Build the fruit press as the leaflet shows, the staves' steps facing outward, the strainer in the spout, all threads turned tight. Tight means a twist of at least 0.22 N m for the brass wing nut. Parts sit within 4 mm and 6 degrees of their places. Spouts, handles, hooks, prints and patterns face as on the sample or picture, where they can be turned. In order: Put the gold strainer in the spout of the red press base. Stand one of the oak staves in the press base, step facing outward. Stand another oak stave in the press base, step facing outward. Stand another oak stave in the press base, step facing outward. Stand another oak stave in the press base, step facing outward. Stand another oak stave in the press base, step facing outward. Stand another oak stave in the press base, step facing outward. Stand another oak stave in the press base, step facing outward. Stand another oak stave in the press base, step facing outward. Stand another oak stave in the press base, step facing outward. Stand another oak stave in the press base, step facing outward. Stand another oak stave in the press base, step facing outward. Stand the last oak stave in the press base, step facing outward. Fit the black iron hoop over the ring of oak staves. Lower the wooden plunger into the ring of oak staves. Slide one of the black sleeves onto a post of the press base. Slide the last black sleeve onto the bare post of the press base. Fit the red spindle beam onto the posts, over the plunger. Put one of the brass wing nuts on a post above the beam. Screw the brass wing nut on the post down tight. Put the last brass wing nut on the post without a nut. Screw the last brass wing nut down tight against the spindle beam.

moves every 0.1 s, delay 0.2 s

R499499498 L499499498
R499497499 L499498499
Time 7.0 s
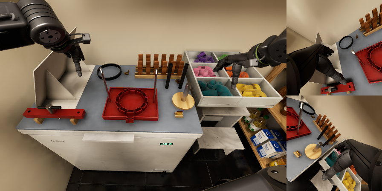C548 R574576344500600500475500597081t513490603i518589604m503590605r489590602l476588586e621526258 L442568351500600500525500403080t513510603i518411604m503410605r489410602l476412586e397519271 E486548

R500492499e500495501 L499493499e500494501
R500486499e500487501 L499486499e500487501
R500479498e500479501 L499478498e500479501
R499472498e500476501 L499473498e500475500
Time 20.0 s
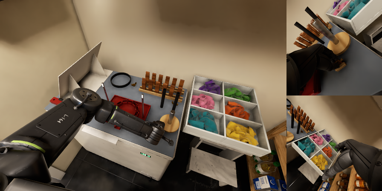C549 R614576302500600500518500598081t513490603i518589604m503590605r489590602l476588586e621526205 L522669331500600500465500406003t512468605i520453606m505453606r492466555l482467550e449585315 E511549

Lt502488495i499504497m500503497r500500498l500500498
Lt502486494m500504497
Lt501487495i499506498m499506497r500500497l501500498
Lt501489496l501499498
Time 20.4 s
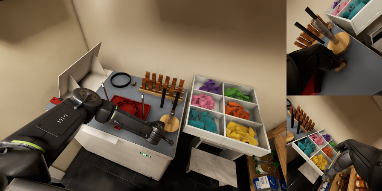C549 R614576302500600500518500598081t513490603i518589604m503590605r489590602l476588586e621526205 L522669331500600500465500406001t513467605i520453605m506453605r492466554l482467549e449585315 E511549

Li498507498r500500498
L499496499r500500498l500500498
L498493499
L493485500r500500498l500500498
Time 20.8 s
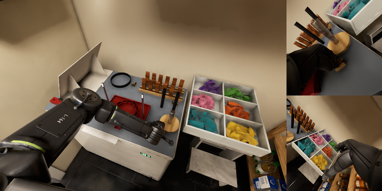C549 R614576302500600500518500598081t513490603i518589604m503590605r489590602l476588586e621526205 L522669331500600500465500406001t512467604i520454606m505453605r492466552l482466547e449585315 E511549

L486479500
L474476501r500499498l500499498
L462477503e465480505
L450483506500500501500e456479502
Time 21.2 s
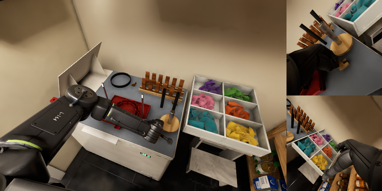C549 R614576302500600500518500598081t513490603i518589604m503590605r489590602l476588586e621525205 L519664331500600500465500406001t512467604i520454606m505453605r492467550l482466545e446582316 E511549

L442489508e450481497
L437494509r500499499l500499499e447483492
L435496509500500501500e447482488
L435496510e449482484
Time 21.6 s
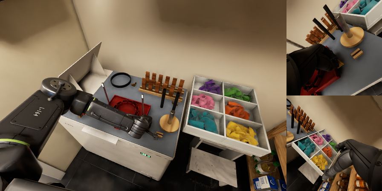C549 R614576302500600500518500598081t513490603i518589604m503590605r489590602l476588586e621525205 L502658333500600500465500407001t512467604i520454606m505453605r492466548l482465544e431575316 E511549

L436496510e451484480
L439497511r499499499e451488475
L443499511e456492473
L453503512
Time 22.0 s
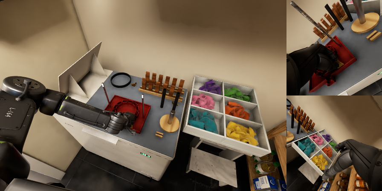C549 R614576302500600500518500598081t513490603i518589604m503590605r489590602l476588586e621525205 L479657337499600501464500407001t512467604i520454606m505453605r492465547l482465543e412569311 E511549

L465506510500500499500
L479508507
L490507504
L497504501
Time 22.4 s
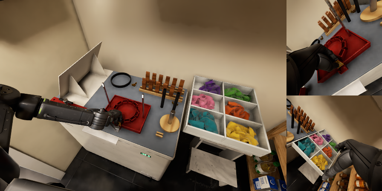C549 R614576302500600500518500598081t513490603i518589604m503590605r489590602l476588586e622526205 L464658341500600500464500407001t512467604i520454606m505453605r491464547l482465543e400567303 E511549

hold
hold
hold
hold
hold
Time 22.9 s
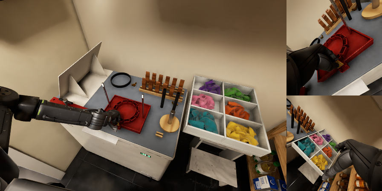C549 R614576302500600500518500598081t513490603i518589604m503590605r489590602l476588586e621526205 L462660342500600500464500407001t512467604i520454606m505453605r491464547l482465543e399568302 E511549

L499500499500500498500
L499500498501500497500
L498501498501500497500
L499502498
L499503499
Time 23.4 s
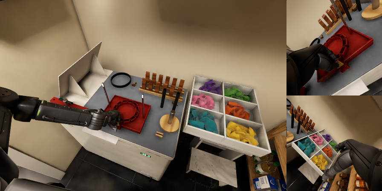C549 R614576302500600500518500598081t513490603i518589604m503590605r489590602l476588586e621526205 L462660342501600501464501407001t512467604i520454606m505453605r491464547l482465543e398568301 E511549

L500503499
L500503499
L500503499
L499503499
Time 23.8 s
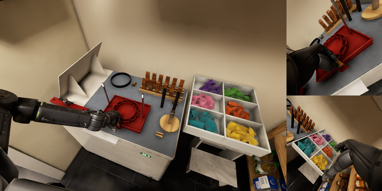C549 R614576302500600500518500598081t513490603i518589604m503590605r489590602l476588586e622526205 L462661342503600501464502407001t512467604i520454606m505453605r491464547l482465543e398569300 E511549

L499504499
L499504500
L500505500t500489497i499507497
L500505499
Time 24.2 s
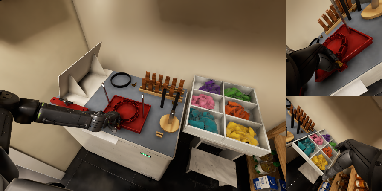C549 R614576302500600500518500598081t513490603i518589604m503590605r489590602l476588586e621526205 L462663342503600501464502407001t512467604i520454606m505453605r491464547l482465543e398570300 E511549

L499505499
L499504499
L499504499
hold
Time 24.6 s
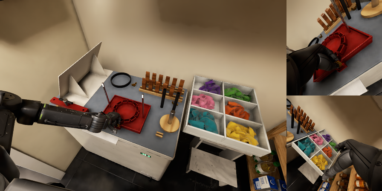C549 R614576302500600500518500598081t513490603i518589604m503590605r489590602l476588586e621526205 L462664342503600501464502407001t512467605i520455605m505454605r491464547l482465543e399571301 E511549

hold
hold
Lt501494498i499503499m500503499
Lt500501500i500501500m500501500
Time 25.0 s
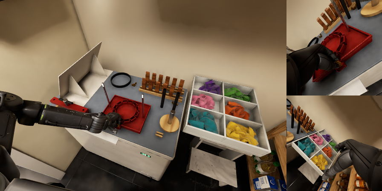C549 R614576302500600500518500598081t513490603i518589604m503590605r489590602l476588586e621526205 L462665342503600501464502407000t512467605i520455605m505454605r491464547l482465543e399572301 E511549

Li500499500m500499500
Lt500501500i500498500m500498500
Lt500502500i500497500m500497500
Lt500502500i500497500m500497500
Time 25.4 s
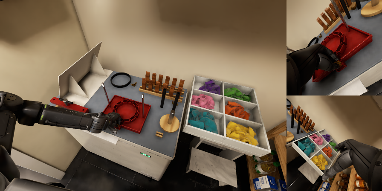C549 R614576302500600500518500598081t513490603i518589604m503590605r489590602l476588586e621526205 L462665342503600501464502407003t512469605i521454605m505453606r491464547l482465543e399572301 E511549

Lt500506500i500495500m500495500r500501503l500502502
Lt501504499m500494500l500501502
Lm500494500r500501506l501502505
Ll501501503
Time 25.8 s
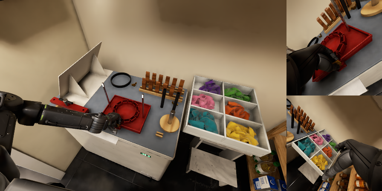C549 R614576302500600500518500598081t513490603i518589604m503590605r489590602l476588586e622526205 L462666342503600501464502407009t512472605i520450605m505450605r491464547l482465543e399572301 E511549

Lm501496501
Lr500500502l500500501
L500496500l500500501
L500491500l500500501
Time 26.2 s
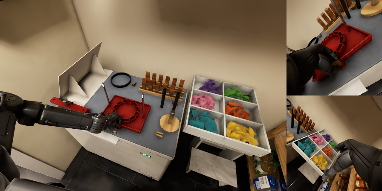C549 R614576302500600500518500598081t513490603i518589604m503590605r489590602l476588586e622526205 L462666342503600501464502407015t512474604i520447605m505446605r491466553l482467547e399572301 E511549

L498481499r500500501l500500501
L495469499m500502500l500500501e489478497
L491457499500500501500m500504500
L487448499r500501501l501500501
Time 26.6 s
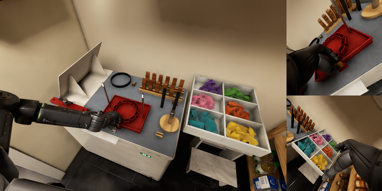C549 R614576302500600500518500598081t513490603i518589604m503590605r489590602l476588586e621526205 L462661342503600501464502407016t512474604i520447605m506444606r491466555l482467549e398570300 E511549

L484446499499500501500e475471479
L483448499499500501500e476476476
L485456499499500502500
L489466499
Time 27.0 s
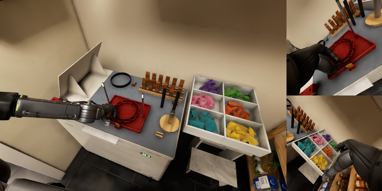C549 R614576302500600500518500598081t513490603i518589604m503590605r489590602l476588586e621526205 L457644342502600501465501407014t512474604i520447605m506447606r491466556l482467550e391560296 E511549

L493479499
hold
hold
hold
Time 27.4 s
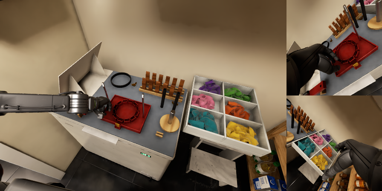C549 R614576302500600500518500598081t513490603i518589604m503590605r489590602l476588586e622526205 L454632342500600500464500407014t512474604i520447605m506447606r491467556l482467550e385554289 E511549

hold
L499499499 B501500503
B503502512
B505504525
B508505539
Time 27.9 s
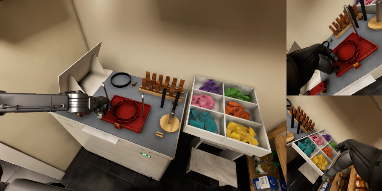C549 R614576302500600500518500598081t513490603i518589604m503590605r489590602l476588586e622526205 L454632342500600500464500407014t512474604i520447605m506447606r491467556l482467550e385554289 E511549

B511507550
B513509559
B514510567
B515511573
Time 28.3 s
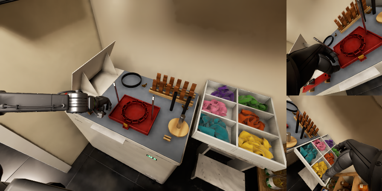C549 R614576303500600500518500598081t513490603i518589604m503590605r489590602l476588586e621526206 L454632342500600500464500407014t512474604i520447605m506447606r491467556l482467550e385554290 E511549

B516511575
B516511575
B515511572
B514510568
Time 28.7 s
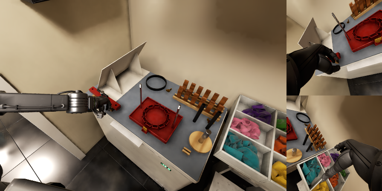C549 R614576302500600500518500598081t513490603i518589604m503590605r489590602l476588586e621526205 L454632342500600500464500407014t512474604i520447605m506447606r491467556l482467550e385554289 E511549

B513509561
B511507551
B509506539
L501499498 B506504527
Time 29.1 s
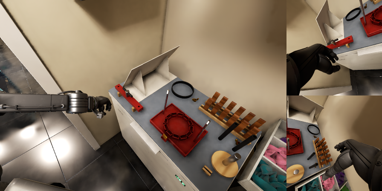C549 R614576302500600500518500598081t513490603i518589604m503590605r489590602l476588586e622525204 L454632341500600500464500407014t512474604i520447605m506447606r491467556l482467550e385554288 E511549

B503502514
hold
hold
hold
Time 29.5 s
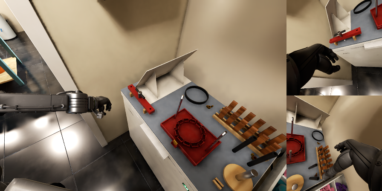C549 R615576302500600500518500598081t513490603i518589604m503590605r489590602l476588586e622525204 L454632341500600500464500407014t512474604i520447605m506447606r491467556l482467550e385554288 E511549

hold
hold
hold
hold
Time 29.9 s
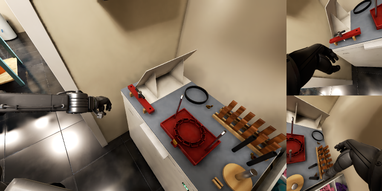C549 R614576302500600500518500598081t513490603i518589604m503590605r489590602l476588586e621526205 L454632342500600500464500407014t512474604i520447605m506447606r491467556l482467550e385554289 E511549

hold
hold
E490501
E465505
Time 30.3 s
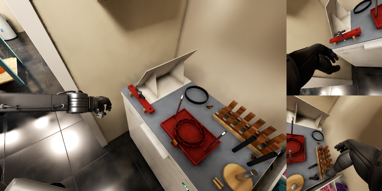C549 R614576302500600500518500598081t513490603i518589604m503590605r489590602l476588586e622526205 L454632342500600500464500407014t512474604i520447605m506447606r491467556l482467550e385554289 E511549

E434509
E412512
E408512
E427509
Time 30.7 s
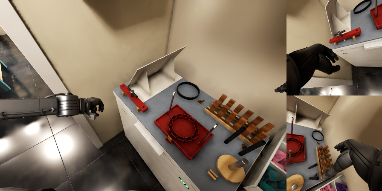C550 R605576316500600500506500600081t513490603i518589604m503590605r489590602l476588586e624525220 L441632336500600500476500403014t512474604i520447605m506447606r491467556l482467550e379554275 E504550

hold
hold
hold
hold
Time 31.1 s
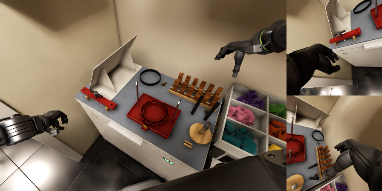C552 R572575346500600500473500596081t513490603i518589604m503590605r489590602l476588586e621525262 L410631311500600500509500400014t512474604i520447605m506447606r491467556l482467550e372553234 E485552

hold
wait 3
Rr500495501l500499500
Ri501500500m501500500r500472498l501485506
Ri502500500m502500500r501448478l504459500
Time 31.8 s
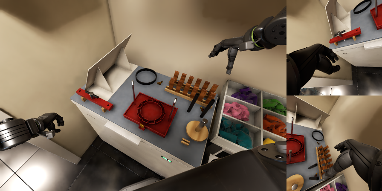C552 R570575348500600500471500596081t513490603i518589604m503590605r489590602l476588586e620525264 L409631309500600500511500401014t512474604i520447605m506447606r491467556l482467550e372553231 E483552

Rr502455460l506448478
Rr500476459l504465462
Rr501494478l502487468
Rr500499491l500500485
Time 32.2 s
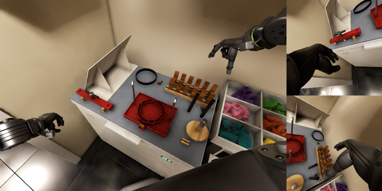C552 R570575348500600500471500596081t513490603i520589604m505590605r491535572l482537576e620525264 L409631309500600500511500401014t512474604i520447605m506447606r491467556l482467550e372553231 E483552

Rr501500496l500500494
R500502500500501500500t500505501i500492501m500495500
R500508504500503499500t500510501i500487501m500489500
R500518509500506498500t500511501i500487500m500488500
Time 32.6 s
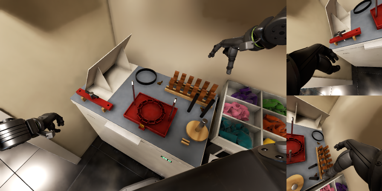C552 R570575348500600500471500596081t513490603i520588604m505589605r492533556l482532551e620525264 L409631309500600500511500401014t512474604i520447605m506447606r491467556l482467550e372553231 E483552

R499531517501510497500t500513500i500489500m500488500
R499542523501514496500t500512500i500488500m500488500
R498550529501517495500t500512500i500488500m500488500
R499555531501519494500t500512500i500490500m500488500
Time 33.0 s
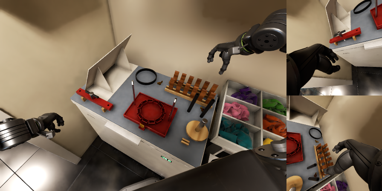C552 R570582352503600500479501598056t513504605i520572605m505574605r492533556l482532551e621528270 L409631310500600500511500401014t512474604i520447605m506447606r491467556l482467550e372553231 E483552

R500558532501521494500t500510500i500495500m500495500e482604538
R500559532501522494500t500503500i500497500m500495500e473584534
R497558532500521493500t500503500m500497500e468557535
R495557532500520492500t500506499i500495499m500495499r500500499l501501499e466541535
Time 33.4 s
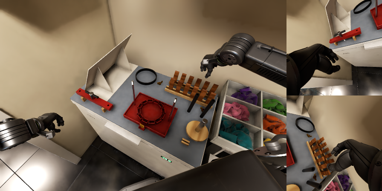C553 R570602363509600498503502600031t513518605i520560605m505563605r492533556l482532551e618558283 L409631309500600500511500401014t512474604i520447605m506447606r491467556l482467550e371553231 E483552

R496557533500519492500t500501500i501500500m500499500r499500500e464529536
R497557533500519493500t500499500i500501500e462523535
R498556532499518494500t500498500e458524533
R499554528499516494500e456526528
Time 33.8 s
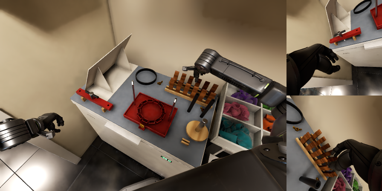C553 R569623375516599494528502596025t513520604i520558605m505559605r492533555l482533550e607575295 L409631309500600500511500401014t512474604i520447605m506447606r491467556l482467550e372553231 E483552

R499552521500513495500e459526521
R499546514500509497500
R499538507501505498500
R500528502
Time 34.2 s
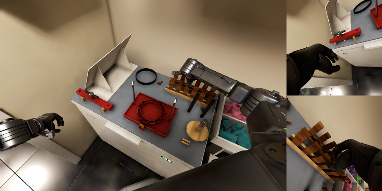C553 R569643384520597488545501589027t513519604i520559605m505559605r491533555l482533550e593583305 L409631309500600500511500401014t512474604i520447605m506447606r491467556l482467550e372553230 E483552

R500518500
R501509499
R500504499
hold
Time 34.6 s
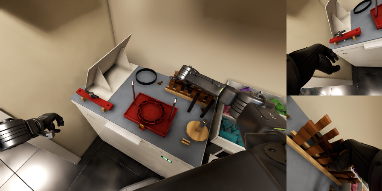C553 R569652386521597488548500588027t513519604i520559605m505559605r491533555l482533550e586588307 L409631309500600500511500401014t512474604i520447605m506447606r491467556l482467550e372553230 E483552

hold
Rr501500500
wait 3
R501498498
hold
hold
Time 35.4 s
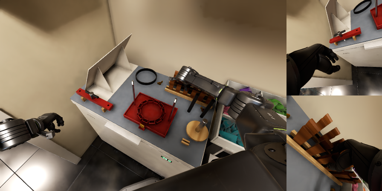C553 R569653386521597489548500588027t513519604i520559605m505559605r492534555l483533550e586589307 L409631309500600500511500401014t512474604i520447605m506447606r491467556l482467550e372553231 E483552

hold
Rt500502500i500498500m500498500
Rt500504500i500496500m500495500
Rt500504500i500496500m500495500
Rt500504500i500496500m500495500
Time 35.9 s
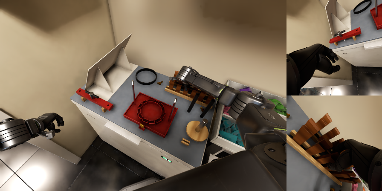C553 R569653386521597489548500588027t513520604i520559605m505559605r492534555l483533550e586589307 L409631309500600500511500401014t512474604i520447605m506447606r491467556l482467550e372553231 E483552

Rt500504500i500496500m500495500
Ri500496500m500495500
Rt500503500i500495500m500495500
Rt500504500i500495500m500494500
